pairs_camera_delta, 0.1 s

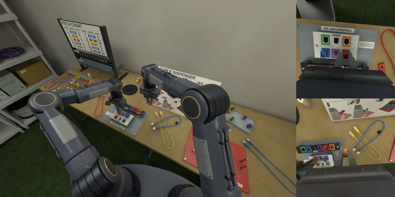R 10 23 698, 0 68 73, 89 34 -32, 16. L -206 88 789, -6 76 65, -88 -34 32, 16. Base. Camera 691, 0 -68 -73

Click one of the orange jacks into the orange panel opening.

R: position x=+0 y=+0 z=+0 grip=-16 | L: position x=-1 y=+2 z=+3 rotation rx=+0.0 ry=+0.0 rz=-0.1 grip=+15 | base forward=+0 left=+0 turn_left=+0.0
